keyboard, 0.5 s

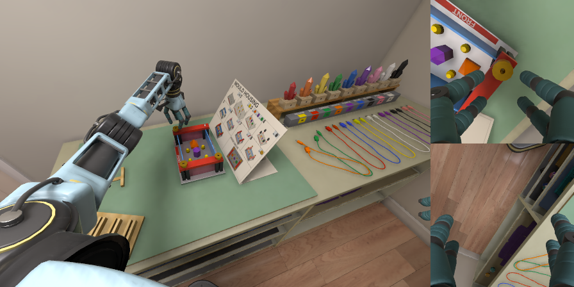R 473 329 104, 0 100 0, -76 0 65, 112, tips 19 -66 131, 19 66 131, -19 66 131, -19 -66 131. L -164 463 596, -1 100 0, -79 0 61, 41, tips 19 28 131, 19 -29 132, -19 -28 131, -19 28 131. Base. Head 27 45. Camera 603, 0 71 71, 100 0 0

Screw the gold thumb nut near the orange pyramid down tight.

L> a1 f9 q1
